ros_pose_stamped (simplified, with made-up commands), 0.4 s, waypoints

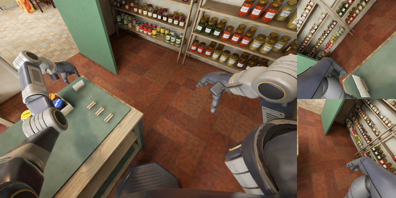R 329 -274 1049, 0 0 -100, 100 0 0, 96, tips 15 -12 123, 21 106 124, 4 106 125, -13 107 122, -28 104 102. L 691 331 885, 13 12 -98, -68 73 0, 41, tips 15 -7 127, 16 -80 129, 6 -45 63, -10 -43 56, -22 -42 51. Base. Camera 104 -13 1428, 55 -10 -83, -18 -98 0
right_pose: {position: {x: 0.3291, y: -0.2736, z: 1.0492}, orientation: {x: -0.708, y: -0.707, z: 0.000, w: 0.001}}
right_gripper: {position: 0.0960}
right_thumb: {thumb_x: 0.0149, thumb_y: -0.0120, thumb_z: 0.1231}
right_index: {index_x: 0.0211, index_y: 0.1056, index_z: 0.1242}
right_middle: {middle_x: 0.0039, middle_y: 0.1063, middle_z: 0.1253}
right_ring: {ring_x: -0.0125, ring_y: 0.1067, ring_z: 0.1216}
right_little: {little_x: -0.0282, little_y: 0.1044, little_z: 0.1022}
left_pose: {position: {x: 0.6908, y: 0.3306, z: 0.8847}, orientation: {x: -0.366, y: 0.926, z: 0.033, w: 0.081}}
left_gripper: {position: 0.0408}
left_thumb: {thumb_x: 0.0149, thumb_y: -0.0065, thumb_z: 0.1269}
left_index: {index_x: 0.0157, index_y: -0.0796, index_z: 0.1289}
left_middle: {middle_x: 0.0064, middle_y: -0.0450, middle_z: 0.0628}
left_ring: {ring_x: -0.0097, ring_y: -0.0432, ring_z: 0.0557}
left_little: {little_x: -0.0221, little_y: -0.0420, little_z: 0.0509}
base: {forward: 0.0000, left: 0.0000, turn_left: 0.000}

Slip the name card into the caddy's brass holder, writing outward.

right_pose: {position: {x: 0.3291, y: -0.2735, z: 1.0493}, orientation: {x: -0.708, y: -0.707, z: 0.000, w: 0.001}}
left_pose: {position: {x: 0.6917, y: 0.3295, z: 0.8478}, orientation: {x: -0.377, y: 0.922, z: 0.034, w: 0.080}}
left_gripper: {position: 0.0513}
left_thumb: {thumb_x: 0.0148, thumb_y: 0.0005, thumb_z: 0.1267}
left_index: {index_x: 0.0148, index_y: -0.0907, index_z: 0.1276}
left_middle: {middle_x: 0.0064, middle_y: -0.0450, middle_z: 0.0638}
left_ring: {ring_x: -0.0107, ring_y: -0.0432, ring_z: 0.0567}
left_little: {little_x: -0.0215, little_y: -0.0412, little_z: 0.0511}
base: {forward: 0.0001, left: 0.0000, turn_left: 0.000}
